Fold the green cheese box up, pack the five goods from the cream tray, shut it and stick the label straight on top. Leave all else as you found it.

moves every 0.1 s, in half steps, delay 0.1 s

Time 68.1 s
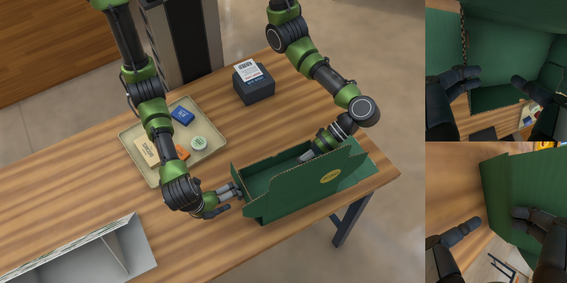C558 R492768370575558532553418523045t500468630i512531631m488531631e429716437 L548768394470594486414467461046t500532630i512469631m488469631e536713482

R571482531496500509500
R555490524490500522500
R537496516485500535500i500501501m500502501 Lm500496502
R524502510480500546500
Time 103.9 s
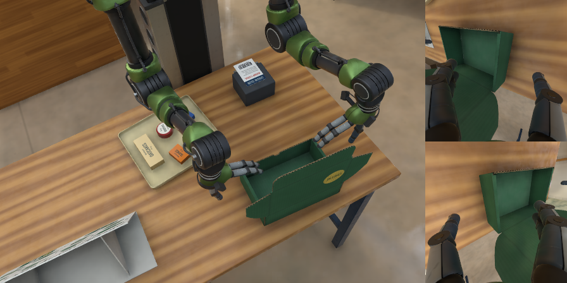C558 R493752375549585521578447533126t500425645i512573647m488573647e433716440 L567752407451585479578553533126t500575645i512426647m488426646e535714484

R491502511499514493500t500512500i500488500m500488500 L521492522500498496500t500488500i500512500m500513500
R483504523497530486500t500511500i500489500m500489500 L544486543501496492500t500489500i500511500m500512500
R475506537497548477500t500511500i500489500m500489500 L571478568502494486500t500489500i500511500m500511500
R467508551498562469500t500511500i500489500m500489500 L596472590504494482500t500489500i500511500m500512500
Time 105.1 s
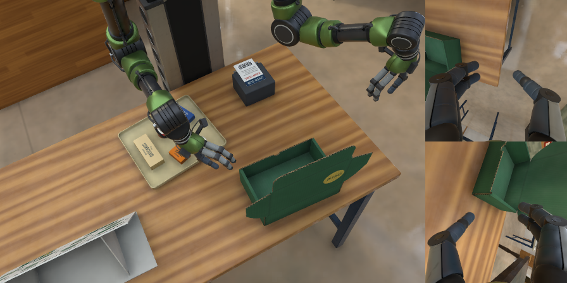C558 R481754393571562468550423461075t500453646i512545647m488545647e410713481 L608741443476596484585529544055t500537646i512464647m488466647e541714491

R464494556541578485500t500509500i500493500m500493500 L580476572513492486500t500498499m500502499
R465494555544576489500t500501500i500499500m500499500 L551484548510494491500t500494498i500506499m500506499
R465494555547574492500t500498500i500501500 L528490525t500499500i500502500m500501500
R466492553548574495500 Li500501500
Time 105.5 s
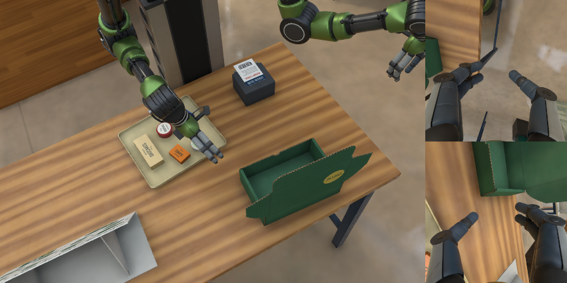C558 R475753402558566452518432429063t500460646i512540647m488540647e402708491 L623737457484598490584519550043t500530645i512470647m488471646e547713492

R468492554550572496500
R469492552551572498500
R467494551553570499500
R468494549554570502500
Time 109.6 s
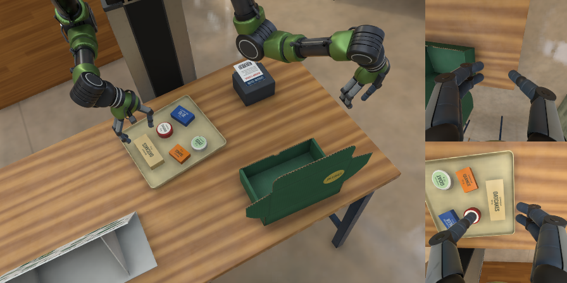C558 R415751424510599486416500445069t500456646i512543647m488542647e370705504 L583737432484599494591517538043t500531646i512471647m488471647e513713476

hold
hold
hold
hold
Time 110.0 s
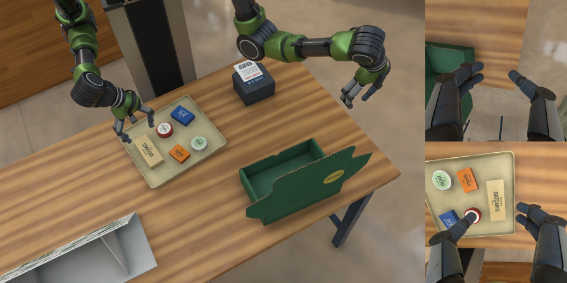C558 R416751424509599486416500445069t500456646i512543647m488542647e369705504 L583737432484598494591517539043t500531646i512471647m488471647e513713476

R497504501 L497502501
R499518502e500518500 L499516502e500518500
R499536502e500536500 L499536502e500536500
R499552502e500550500 L497552501e499552502
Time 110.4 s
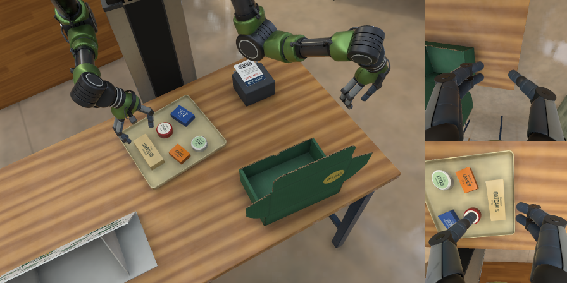C558 R415751424509599486416500445069t500456646i512543647m488542647e370705504 L583738432484599494591517538043t500531646i512471647m488471647e513713476

R497560501e500554500 L497560501e497556501
R497560501e500554500 L497558501e497556501
R497550501e500554500 L497548501e501554498
R499530502e500542500 L499530502e503540499
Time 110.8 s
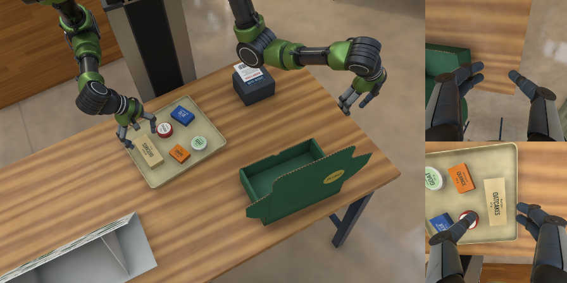C558 R416761424509599486416500445069t500456646i512543647m488542647e369713504 L583747432484598494591517539043t500531646i512471647m488471647e512722476

L499512502
hold
hold
hold
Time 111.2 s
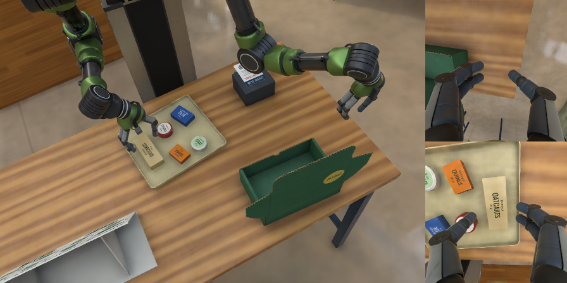C558 R416764424509599486416500445069t500456646i512543647m488542647e369719504 L583751432484598494591517539043t500531646i512471647m488471647e513727476

R499516502
R501532503
R503552503
R504564502
R501566503
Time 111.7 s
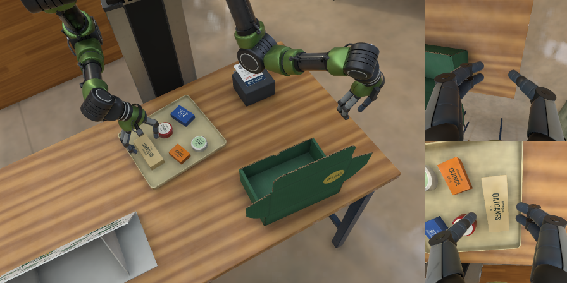C558 R416769424509599486416500445069t500456646i512543647m488542647e369719504 L583751432484598494591517539043t500531646i512471647m488471647e513727476

R501560503498498499500
R499546502
R499532502
R497518501
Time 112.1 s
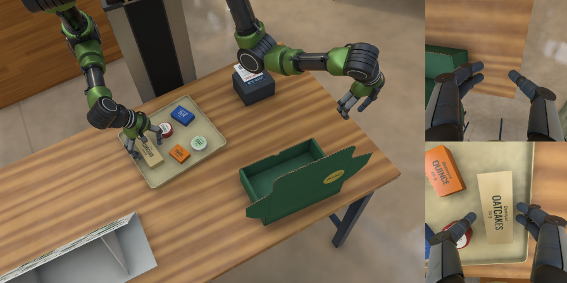C558 R416779425509599486417500445069t500456646i512543647m488542647e368719504 L583751432484598494591517539043t500531646i512471647m488471647e513727476

hold
hold
R499504502
Rm500501501
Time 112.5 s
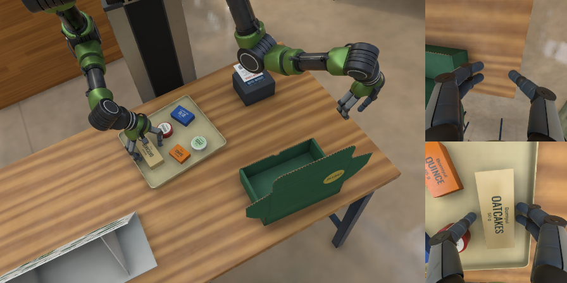C558 R416781425509598485417499444069t500456646i512543647m488542646e368718504 L583751432484598494591517539043t500531646i512471647m488471647e513727476

hold
Rt500505500i500495500m500495501
Rm500495500
Rt500505500i500495500
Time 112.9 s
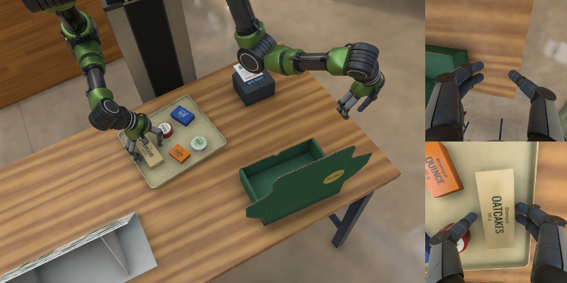C558 R416781425509598485417499444066t500458646i512540647m488542646e368718504 L583751432484598494591517539043t500531646i512471647m488471647e513727476

Rt500505500i500495500m500495500
Rt500505500i500495500
Rt500505500i500495500m500500501
Rt500505500i500495500
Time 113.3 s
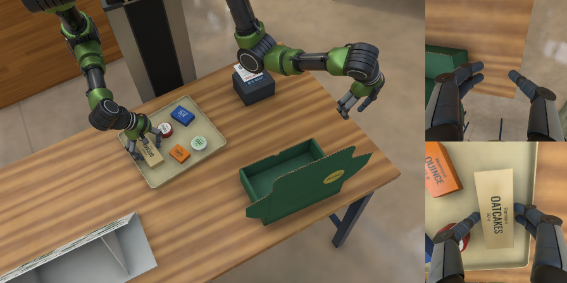C558 R416781424509598485417499444057t500464646i512535647m488542646e368719504 L583751432484598494591517539043t500531646i512471647m488471647e513727476

Rt500505500i500495500
Rt500501500i500499500m500499501
Rt500505499i500495499m500494500
Rt500510497i500491498m500490499
Rt500513496i500489497m500488499
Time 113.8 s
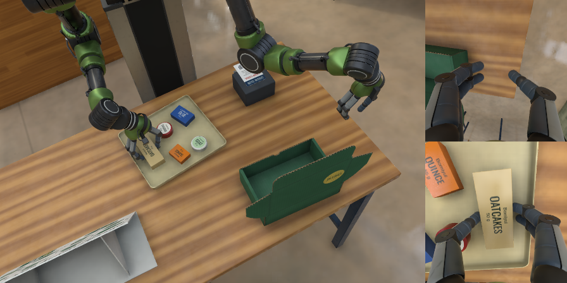C558 R416781425509598485417499444053t500468646i512533647m488542646e368718504 L583751432484598494591517539043t500531646i512471647m488471647e513727476

Rt500512497i500488498
Rt500512497i500484497
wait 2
R499496502
R499486502
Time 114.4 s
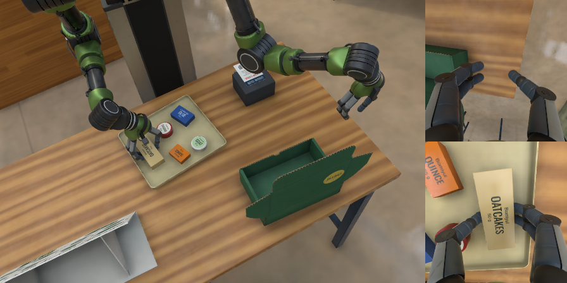C558 R416781425509598485417499444047t500471644i512534647m488536645e368719504 L583751432484598494591517539043t500531646i512471647m488471647e513727476

R502464501
R510442498500502500500
R540430489501504503500
R578428477500504504500
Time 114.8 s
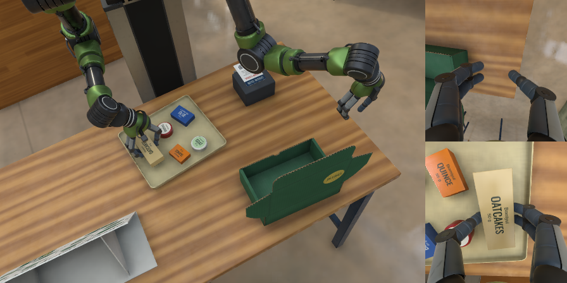C558 R417775424509598485417500445047t500470644i512534647m488535646e367719504 L583751432484598494591517539043t500531646i512471647m488471647e513727476

R619440467502506505500
R650452461502508505500
R669462458504508506500
R676466457502508505500
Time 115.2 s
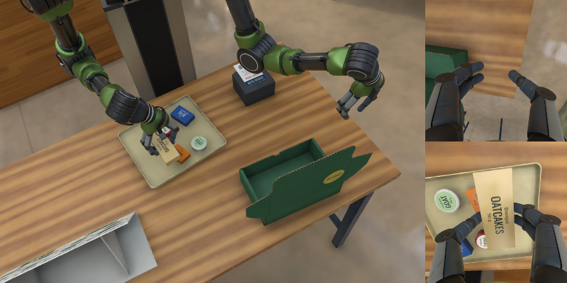C558 R437766419505599486415497448047t500470644i512534647m488535646e363725485 L583751432484599494591517539043t500531646i512471647m488471647e513727476

R678468458503508503500
R676468457501508503500
R676468457502508501500
R675468454502508501500
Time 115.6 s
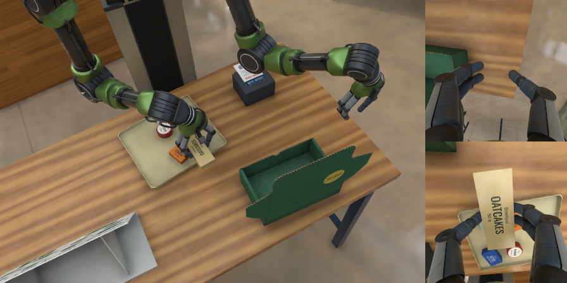C558 R466761411500599487413494452047t500470644i512534647m488535646e381732461 L583751432484599494591517539043t500531646i512471647m488471647e513727476

R673470453501508498500
R673472453499508497500
R671476453498508495500
R670482454496506494500
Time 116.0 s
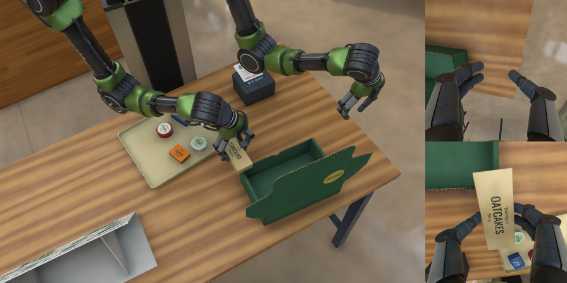C558 R495756404499599488410494456047t500470644i512534647m488535646e406728446 L583751432484599494591517539043t500531646i512471647m488471647e513727476

R670490454497506492500
R670500454495506491500
R663516457496504489500
R646534461494504489500
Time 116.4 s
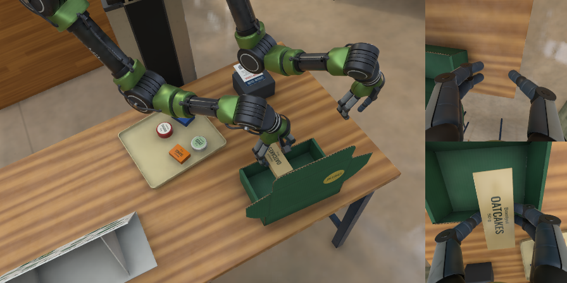C558 R524755397502599486409496459047t500470644i512534647m488535646e428717436 L583751432484599494591517539043t500531646i512471647m488471647e513727476

R606562472
R563588482497502492500
R526600490
R505598493
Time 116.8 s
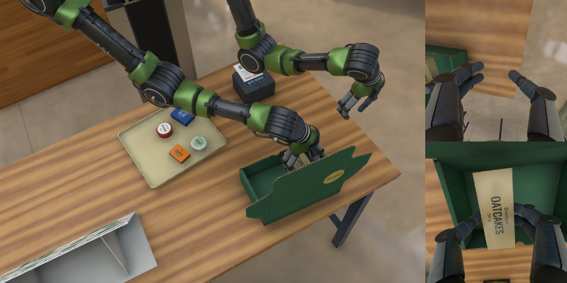C558 R543765393505599485408499461047t500470644i512534647m488535646e444705431 L583751432484598494591517539043t500531646i512471647m488471647e512727476

R495580496
R493562497
R494542499
R494526499
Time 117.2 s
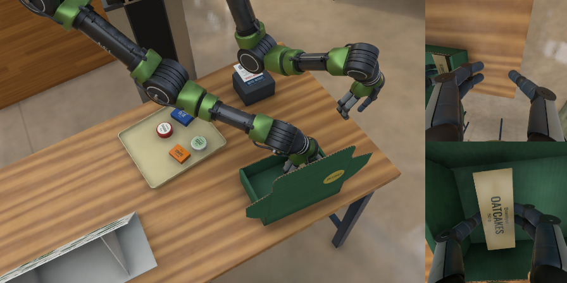C558 R543778392506599485408500461047t500470644i512534647m488535646e447701429 L583751432484598494591517539043t500531646i512471647m488471647e512727476

R496512500
hold
hold
hold
hold
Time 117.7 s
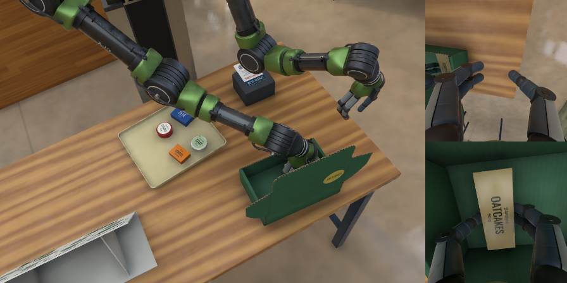C558 R543781392506599484408500461047t500470644i512534647m488535646e448700429 L583751432484598494591517539043t500531646i512471647m488471647e512727476

hold
R496498500
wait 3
R495496502t500508499i500487498m500497500
R495492502t500503500i500496500m500499500
R497482501t500499500i500501500m500501500
R497468501t500498500i500502500m500502500
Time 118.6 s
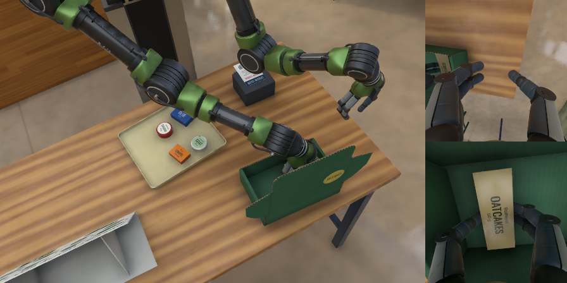C558 R542781392506599484408500461048t500469645i512534647m488535646e447701429 L583751432484598494591517539043t500531646i512471647m488471647e512727476

R497446501t500497500i500503500m500503500
R495426502t500497500i500504500m500505500
R489404504t500493500
R476394509500498500500m500501500
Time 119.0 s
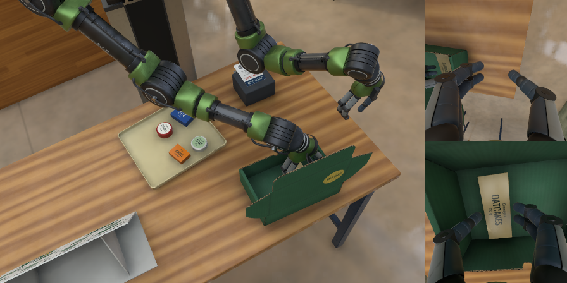C558 R543772392507599484408500461055t500466645i512538647m488539646e445703430 L583751432484598494591517539043t500531646i512471647m488471647e512727476

R442410518501494503500
R407436529502492505500t500498501m500499501
R371466540503488508500
R348488549503486508500t500499500
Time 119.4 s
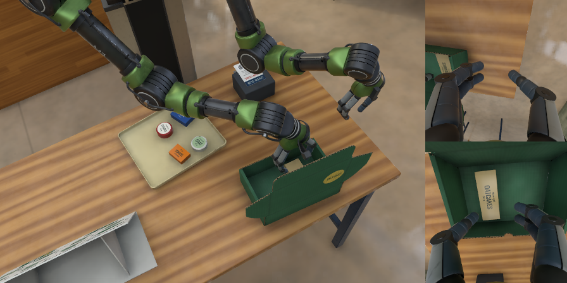C558 R533758395506599485409499458062t500460645i512539647m488539646e438710433 L583751432484598494591517539043t500531646i512471647m488471647e512727476

R335502552504482506500
R329510552504482506500
R327514551504480506500
R327516551504480506500
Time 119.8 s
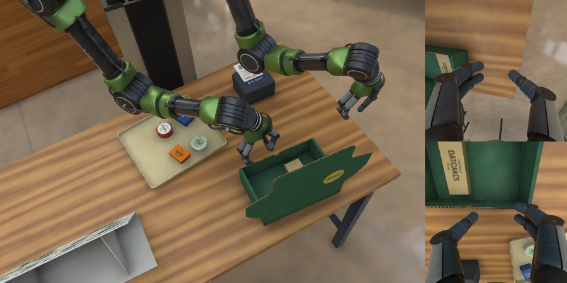C558 R507758403505599487414498450062t500460645i512539647m488539647e418723440 L583751432484598494591517538043t500531646i512471647m488471647e513727476

R328518549503480503500
R329520547504478502500
R327520547504478502500
R328520545504478500500
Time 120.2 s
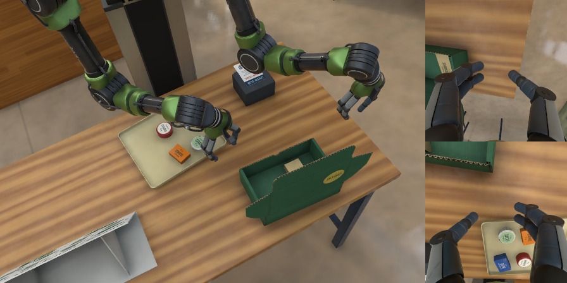C558 R479761411506599489420498440062t500460645i512539647m488539647e396731451 L583751432484598494591517539043t500531646i512471647m488471647e513727476

R332520545503478499500
R342518542501480498500
R371514535501484498500
R403510527501488498500
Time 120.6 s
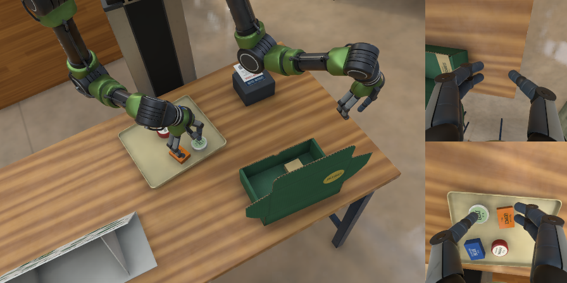C558 R452764417508599491428499431062t500460645i512539647m488539647e376731466 L583751432484598494591517538043t500531646i512471647m488471647e513727476

R444508517
hold
hold
R496500500
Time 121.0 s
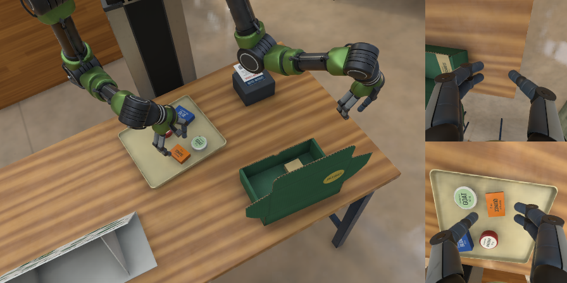C558 R443765420509599491431500428062t500460645i512539647m488539647e369729475 L583751432484598494591517539043t500531646i512471647m488471647e513727476

hold
hold
R497514501
R497530501500498500500
R497550501
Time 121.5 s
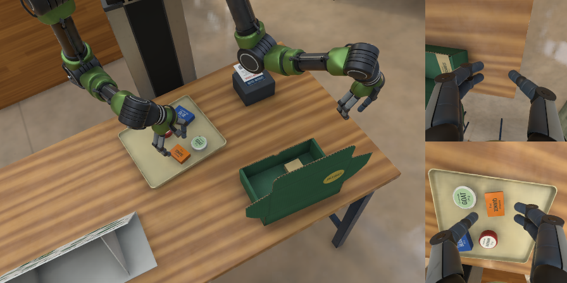C558 R442765420509599491431500428062t500460645i512539647m488539647e369729475 L583751432484598494591517538043t500531646i512471647m488471647e513727476

R497562501
R497566501500500500500
R497560501
R497546501
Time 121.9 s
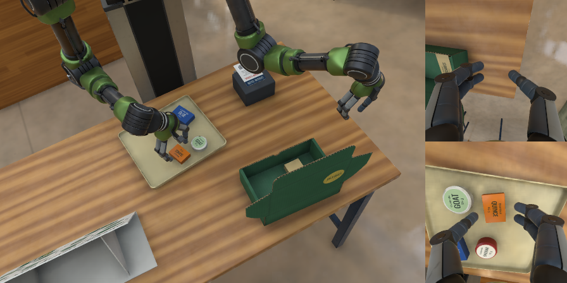C558 R442774420509599492431500427062t500460645i512539647m488539647e369729476 L583751432484598494591517539043t500531646i512471647m488471647e513727476

R497530501
R497516501
hold
R499502502
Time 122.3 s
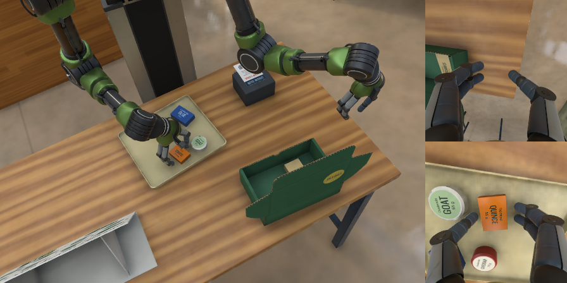C558 R442781420509599492431500427062t500460645i512539647m488539647e368729477 L583751432484598494591517539043t500531646i512471647m488471647e513727476

hold
hold
hold
Rt500505500i500495500m500495500
hold
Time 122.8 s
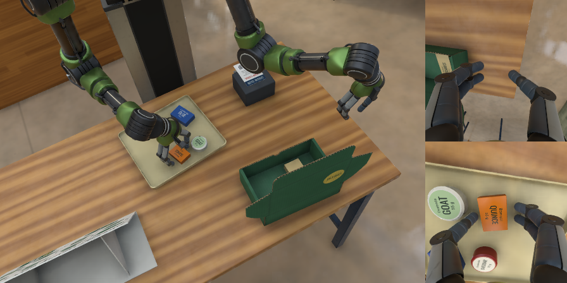C558 R442781420509599491431500427062t500460645i512539647m488539647e368729476 L583751432484598494591517539043t500531646i512471647m488471647e513727476

Rt500505500i500495500
Rt500505500i500495500m500495500
Rt500505500i500495500m500495500
Rt500505500i500494499m500495500
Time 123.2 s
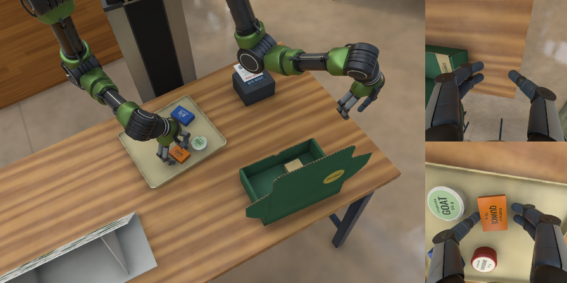C558 R442781420508599491431499427053t500465645i512534647m488538647e368729476 L583751432484598494591517539043t500531646i512471647m488471647e513727476

Rt500505500i500494499m500495500
Rt500505500i500495500m500495500
Rt500499500i500500501m500495500
Rt500501500i500499500m500499500
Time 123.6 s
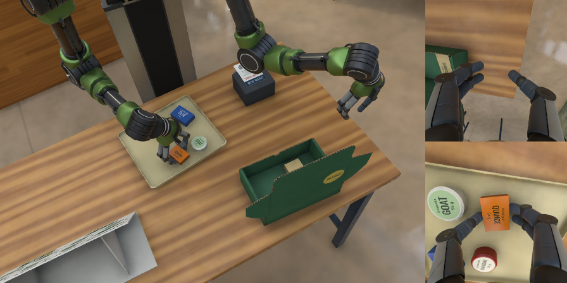C558 R442781420508599491431500427045t500470646i512529647m488535646e368729476 L583751432484598494591517539043t500531646i512471647m488471647e513727476

Rt500506499i500495499m500498500
Rt500512497i500490497m500494499
Rt500514496i500488497m500491499
hold
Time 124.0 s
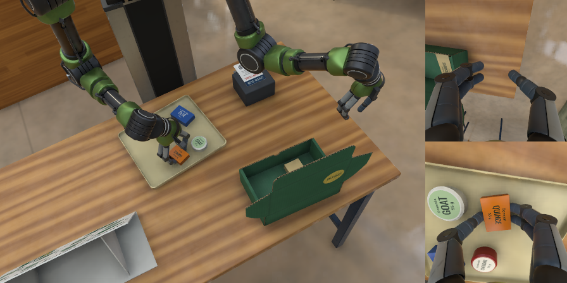C558 R442781420509599491431500427041t500472645i512530647m488532646e368729476 L583751432484598494591517539043t500531646i512471647m488471647e513727476

Rt500512497i500485496m500493499
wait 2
R497494501
R499486502
R500464500
R508442497500502500500
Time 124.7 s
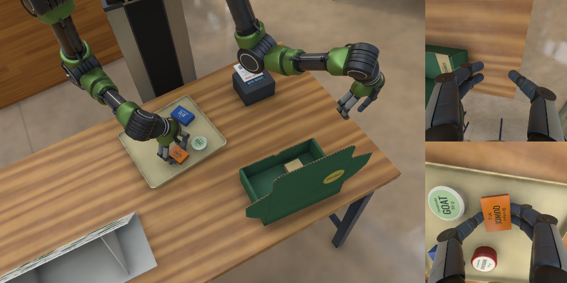C558 R442780420509599492431500427040t500473645i512529647m488531646e368729477 L583751432484598494591517539043t500531646i512471647m488471647e513727476

R534428487499506502500
R568426475499512502500
R607436459498518504500
R635448450498522504500
